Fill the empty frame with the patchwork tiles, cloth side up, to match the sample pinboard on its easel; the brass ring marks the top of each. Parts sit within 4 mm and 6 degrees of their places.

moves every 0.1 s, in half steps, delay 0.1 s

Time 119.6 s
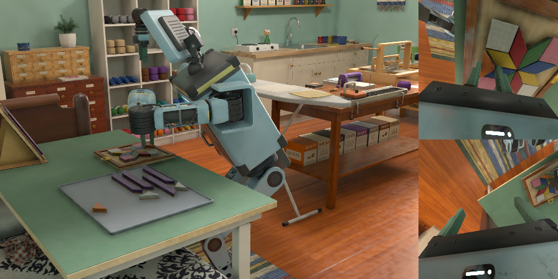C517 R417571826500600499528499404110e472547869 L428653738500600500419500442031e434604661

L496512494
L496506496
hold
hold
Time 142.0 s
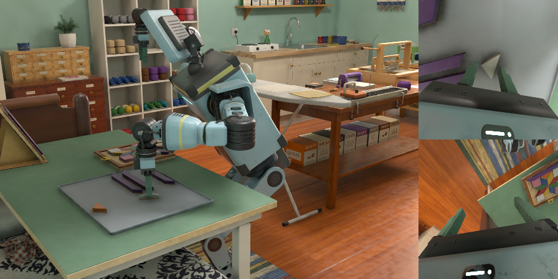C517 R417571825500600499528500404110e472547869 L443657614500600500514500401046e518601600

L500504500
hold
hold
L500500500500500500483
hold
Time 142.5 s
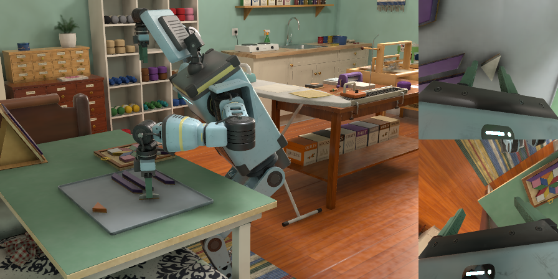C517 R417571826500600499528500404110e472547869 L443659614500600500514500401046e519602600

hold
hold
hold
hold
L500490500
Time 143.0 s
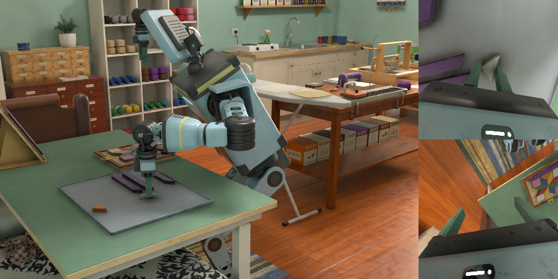C517 R417571826500600499528500404110e472547869 L443659614500600500514500401031e519602600

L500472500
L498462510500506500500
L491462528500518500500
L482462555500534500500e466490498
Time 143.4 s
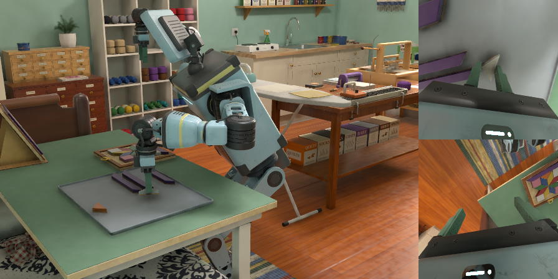C517 R417570825500600499528500404110e472547869 L442654615500600500512500401031e518601600

L474456585500550500497e446484500
L469462603500560500505e432490503
L467480611500566500500e418498508
L465496613500568500500e409502514
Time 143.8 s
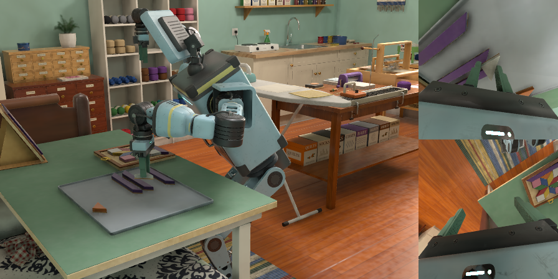C517 R417571826500600499528500404110e472547869 L437645632500600500478500402031e508599600

L465502613500568500507e403500522
L465500613502568500500e398498531
L465500613502568500500e400500538
L465500613500566500500e398502545
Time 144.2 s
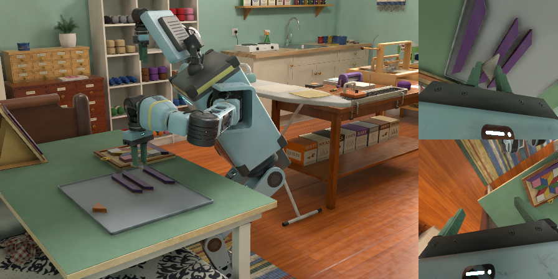C517 R417570825500600499528500404110e472547869 L430645656500600500433500426030e487599604

L465500613500566500500e399500554
L467500613500568500500e401498566
L465498613500568500500e407498572
L465500613502566500500e412500580
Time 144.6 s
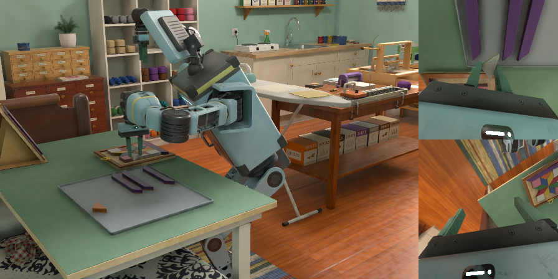C517 R417570825500600499528500404110e472547869 L422645680500600500405500468030e464598616

L465500613502566500500e420500585
L465500613500568502500e426498593
L467500613500568502500e434496597
L467500613502566500500e441498601
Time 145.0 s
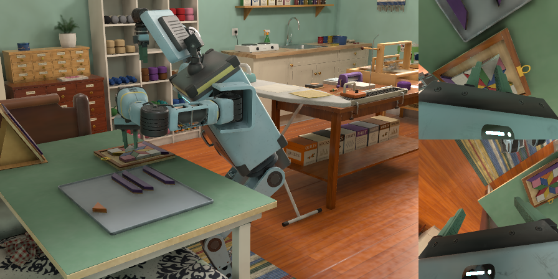C517 R417570825500600500528500404110e472547869 L414645705501600500402501518030e446598635

L465500613502566500500e451498600
L467508607500564502500e459502602
L470522597500558502500e470508595
L477530577502548500500e481512575
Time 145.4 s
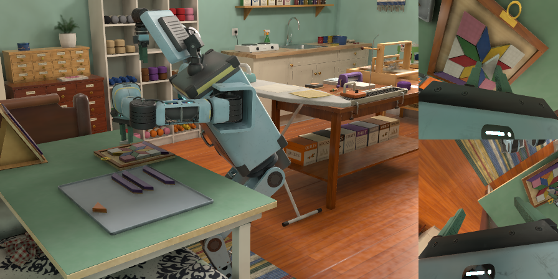C517 R417571826500600500528500404110e472547869 L407645729501600500422501563030e435598657

L484524551502532500500
L489514528502518502500
L496506510
hold
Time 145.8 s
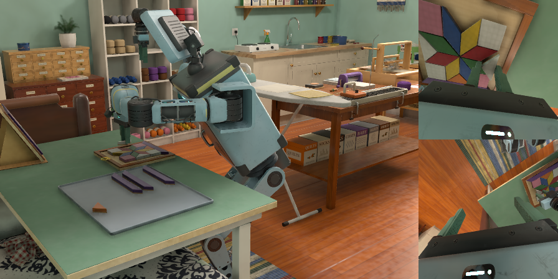C517 R417571826500600499528500404110e472547869 L403650741500600500441500581030e432600669

hold
hold
L498508502
L498516502
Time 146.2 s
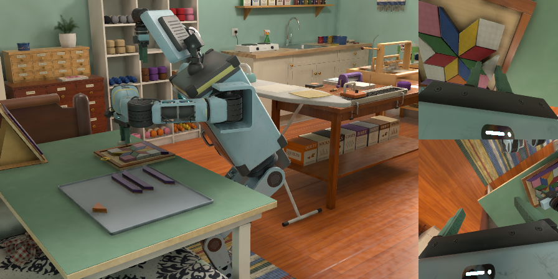C517 R417571826500600499528499404110e472547869 L403650741500600501442500581030e432600669

L498520502
L500518500
L504514496
L506510490
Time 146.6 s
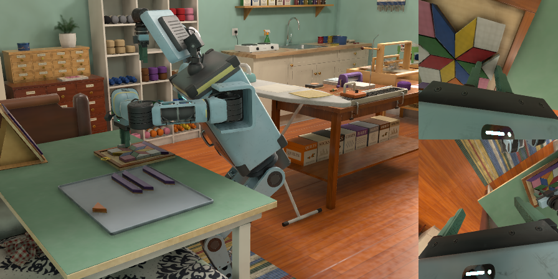C517 R417571826500600499528499404110e472547869 L403654742500600501442500581030e432602670

L504506492
hold
hold
hold
L500500500500500500516
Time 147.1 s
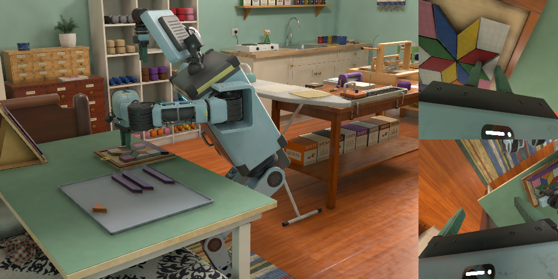C517 R417571826500600499528499404110e472547869 L404655740500600501442500581030e432603668

hold
hold
hold
L500496500
L500484500
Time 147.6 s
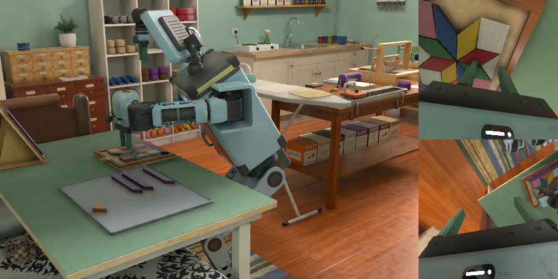C517 R417571826500600499528499404110e472547869 L404655740500600501442500581046e432603668

L500470498500498500500
L501468486500486500500
L499470468500472500500
L498470446500452500500
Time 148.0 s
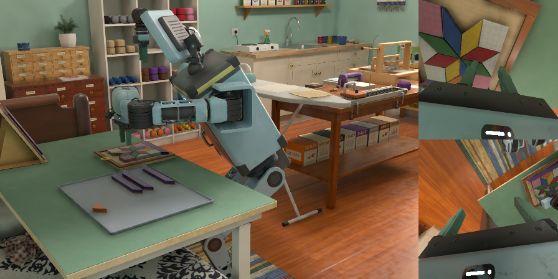C517 R417571826500600499528499404110e472547869 L404650739500600500438500579046e432601667

L499470428500436500500e517482437
L500482420500430500500e521486431
L502494420500430498500e525496431
L502500420500428498500
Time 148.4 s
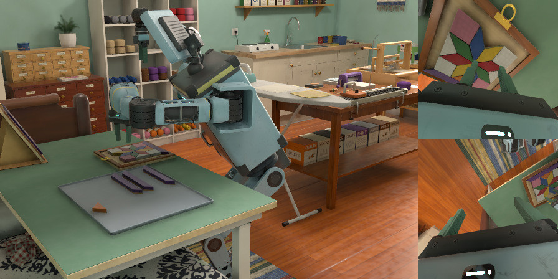C517 R417571825500600499528499404110e472547869 L404645725499600501411499546046e436598655

L500500420500428500500
L500500420498430500500
L500500422498430498500
L500500422500428500500e537496444
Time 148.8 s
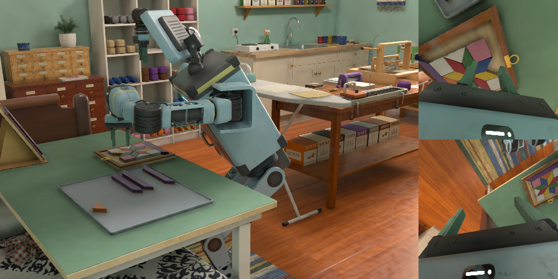C517 R417571825500600499528499404110e472547869 L404645708500600500400500494046e442598641

L500500420500428500500
L500500420500430500500
L500500420500430500500
L500500420500428500500
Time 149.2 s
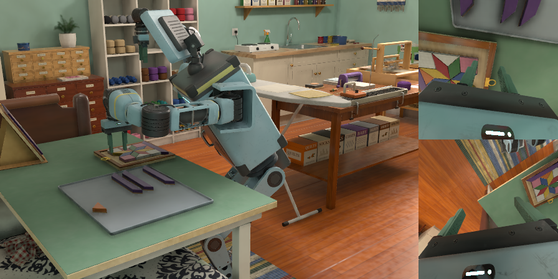C517 R417571826500600499528499404110e472547869 L404645691500600500417500444046e450598629

L500500420500428500500e540496460
L500500422500430500500e540496462
L500500422500430500500e542498464
L502500420500430498500e539500468
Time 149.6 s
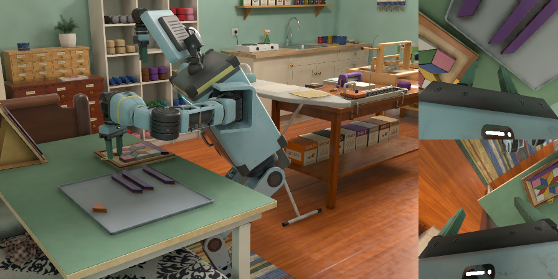C517 R417571826500600499528499404110e472548869 L404645673500600500458500409046e459598620

L500498420500430500500e537498472
L500502420500428500500e537500474
L500500422500428500500
L500500422500430500500
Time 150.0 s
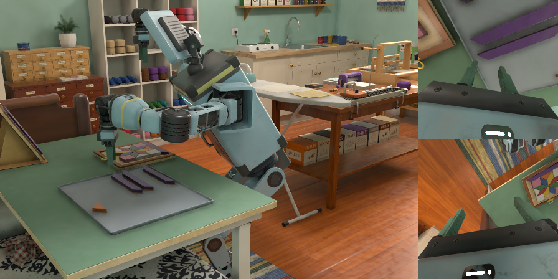C517 R417570826500600499528499404110e472547869 L404645656500600500510500401046e468598614

L500500420498430500500
L500500420498428500500
L500500420500428500500
L500500422500430500500e525494487
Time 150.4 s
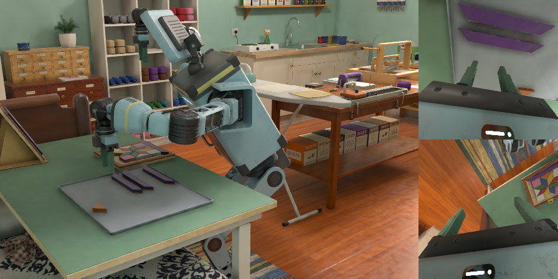C517 R417571826500600499528499404110e472547869 L404645641500600500554500416046e475599610

L500500420500430500500
L500500422500430500500
L500500420500428500500
L500500420498430500500
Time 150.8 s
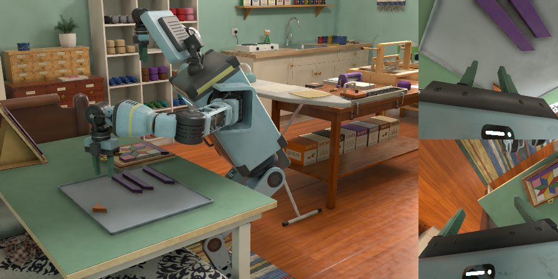C517 R417571826500600499528499404110e472548869 L404645622500600500592500461046e479598607

L500502420498430500500
L500512420498428502500e504500498
L500522422500430502500e500502500
L499528428500436500500e498502502
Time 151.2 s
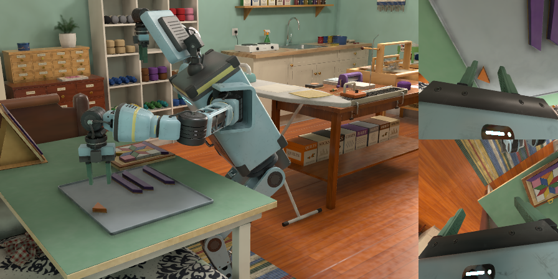C517 R417571826500600499528499404110e472547869 L404645607500600500600500507046e481599607

L501530438500444500500
L500520454498458500500
L499510470498474502500
L499506486498488500500
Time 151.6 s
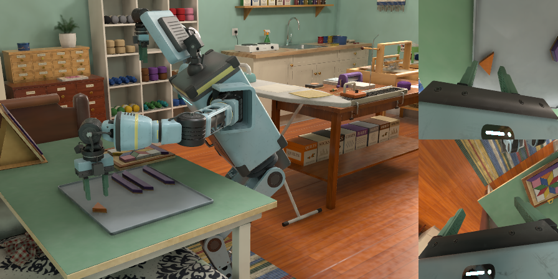C517 R417570825500600499528500404110e472548869 L404651591500600500585500553046e479600607

L500502494500496500500
hold
hold
L500516502
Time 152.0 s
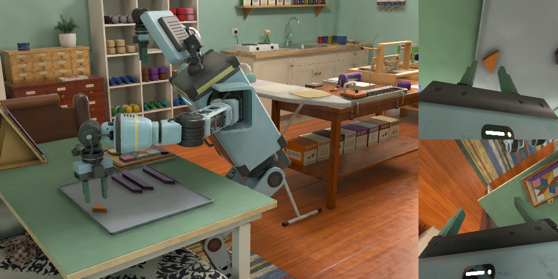C517 R417571826500600499528500404110e472548869 L404652589500600500581500558046e479600607

L500530502
L500534500
L498526500
L500514500
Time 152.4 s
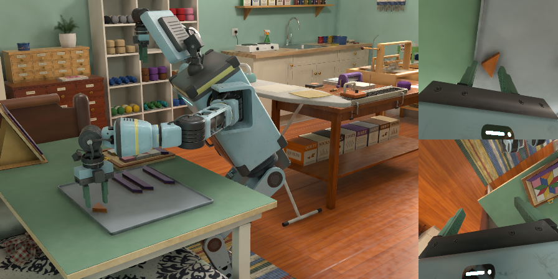C517 R417571826500600499528500404110e472548869 L404657589500600500582500558046e479602607

hold
hold
L500500500500500500482
hold
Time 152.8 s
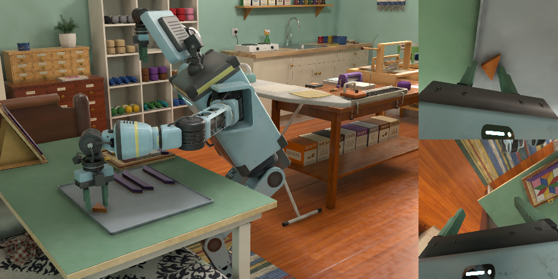C517 R417571826500600499528499404110e472548869 L404659589500600500582500558046e479603607

hold
hold
hold
hold
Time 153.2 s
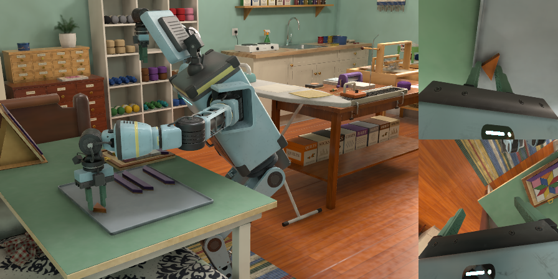C517 R417571826500600499528499404110e472548869 L404659589500600500582500558031e479603607

L500490500500500500497
L500472500
L500462510500506500500
L499464530500520500500
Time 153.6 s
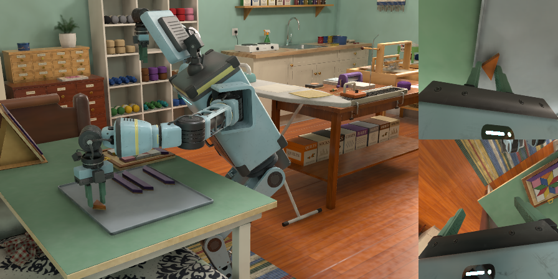C517 R417571825500600499528500404110e472548869 L404655589500600500582500557030e479602607

L497462556500538500500
L496454580500558500500
L498460596500570500500e500484500
L497480602500572498500e494488504
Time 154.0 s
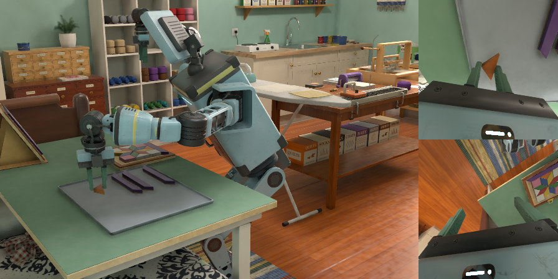C517 R417570825500600499528500404110e472548869 L403646603499600500596501527030e480600607

L497496602500572498500e488496505
L497504604500572498500e486500507
L495500604502572500500
L495498602502572500500
